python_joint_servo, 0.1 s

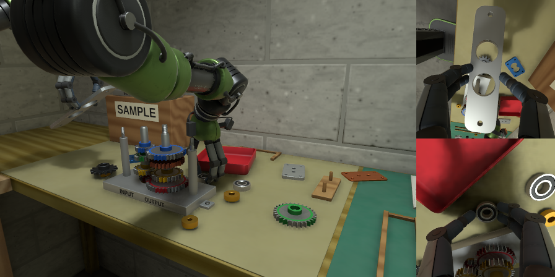R joints -5 10 73 39 -70 104, 539 -113 18, 0 0 -100, -31 -95 0, 37, tips 0 -27 144, 12 28 146, -12 28 146. L joints -10 -12 126 -11 -77 -161, 432 176 189, -2 -4 -100, 98 17 -3, 47, tips 0 32 145, 12 -30 146, -12 -34 146. Torso joints 792. Base. Camera -14 -484 286, 81 53 -26, 54 -84 -2
right.servo_j([-0.093, 0.173, 1.277, 0.682, -1.218, 1.811])
right.gripper.move(0.037)
right.move_thumb(0.000, -0.027, 0.144)
right.move_index(0.012, 0.028, 0.146)
right.move_middle(-0.012, 0.028, 0.146)
left.servo_j([-0.170, -0.205, 2.198, -0.190, -1.344, -2.803])
left.gripper.move(0.047)
left.move_thumb(0.000, 0.032, 0.145)
left.move_index(0.012, -0.030, 0.146)
left.move_middle(-0.012, -0.034, 0.146)
torso.move(0.792)
base.move(0.000, 0.000, 0.000)

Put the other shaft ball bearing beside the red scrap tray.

right.servo_j([-0.093, 0.172, 1.278, 0.682, -1.219, 1.811])
right.gripper.move(0.048)
right.move_thumb(0.000, -0.033, 0.145)
right.move_index(0.012, 0.033, 0.146)
right.move_middle(-0.012, 0.033, 0.146)
left.servo_j([-0.170, -0.204, 2.199, -0.191, -1.347, -2.803])
left.gripper.move(0.032)
left.move_thumb(0.000, 0.006, 0.137)
left.move_index(0.012, -0.014, 0.141)
left.move_middle(-0.012, -0.007, 0.138)
